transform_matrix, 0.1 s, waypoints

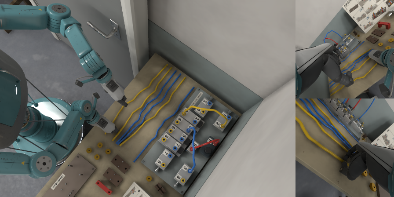R 501 -56 -5, 0 0 -100, 82 -57 0, 0, tips 17 38 105, 20 55 107, 7 45 63. L 551 34 207, 0 0 -100, -78 63 0, 35, tips 15 -12 111, 15 -82 112, 7 -44 74. Base. Camera 705 -283 1406, -2 26 -97, 100 4 -1
right matrix: 0.573 0.820 0.004 0.501 0.820 -0.573 0.001 -0.056 0.003 0.003 -1.000 -0.005; gripper: 0.000; thumb: 0.017 0.038 0.105; index: 0.020 0.055 0.107; middle: 0.007 0.045 0.063
left matrix: -0.627 -0.779 0.000 0.551 -0.779 0.627 0.002 0.034 -0.002 0.001 -1.000 0.207; gripper: 0.035; thumb: 0.015 -0.012 0.111; index: 0.015 -0.082 0.112; middle: 0.007 -0.044 0.074
base: 0.000 0.000 0.000

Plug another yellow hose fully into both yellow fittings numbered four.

right matrix: 0.581 0.814 0.001 0.500 0.814 -0.581 -0.001 -0.057 0.000 0.001 -1.000 -0.007; thumb: 0.020 0.050 0.099; index: 0.021 0.044 0.100
left matrix: -0.628 -0.778 0.002 0.551 -0.778 0.628 -0.008 0.034 0.005 -0.006 -1.000 0.207; thumb: 0.015 -0.013 0.111
base: 0.001 0.000 0.000
